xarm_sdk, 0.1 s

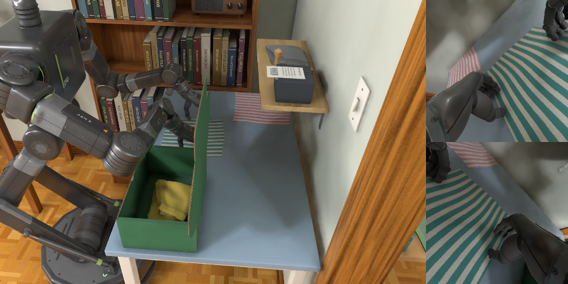R 450 31 776, -3 0 -100, 99 10 -3, 38, tips 15 20 124, 21 73 125, 4 73 125, -12 74 122, -28 76 109. L 459 247 776, -3 1 -100, -98 19 3, 38, tips 15 -20 125, 21 -73 125, 4 -74 125, -13 -74 122, -27 -76 109. Base. Camera 526 -984 1623, 1 78 -62, 100 0 1
right.set_servo_cartesian([450.4, 31.3, 775.8, -178.2, 0.0, 95.6])
right.set_gripper_position(337)
right.move_thumb(15.2, 20.0, 124.4)
right.move_index(20.6, 73.4, 125.3)
right.move_middle(3.8, 72.8, 124.9)
right.move_ring(-12.3, 73.6, 121.8)
right.move_little(-27.8, 75.6, 109.0)
left.set_servo_cartesian([459.2, 246.6, 776.2, 178.2, 0.1, -100.7])
left.set_gripper_position(338)
left.move_thumb(14.9, -20.3, 124.6)
left.move_index(20.8, -73.2, 125.4)
left.move_middle(4.0, -73.7, 125.3)
left.move_ring(-12.5, -74.2, 121.5)
left.move_little(-27.4, -76.0, 109.3)
base.move(0.0, 0.0, 0.0)

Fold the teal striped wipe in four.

right.set_servo_cartesian([449.4, 31.5, 774.1, -178.2, 0.0, 95.6])
right.set_gripper_position(335)
right.move_thumb(15.3, 19.9, 124.4)
right.move_index(20.8, 73.6, 125.5)
right.move_middle(3.8, 72.9, 124.9)
right.move_ring(-12.3, 73.7, 121.8)
right.move_little(-27.8, 75.8, 109.0)
left.set_servo_cartesian([459.0, 246.4, 775.3, 178.1, 0.1, -100.7])
left.set_gripper_position(333)
left.move_thumb(14.8, -20.3, 124.6)
left.move_middle(4.0, -72.8, 125.3)
left.move_ring(-12.6, -74.0, 121.6)
left.move_little(-27.3, -75.8, 109.3)
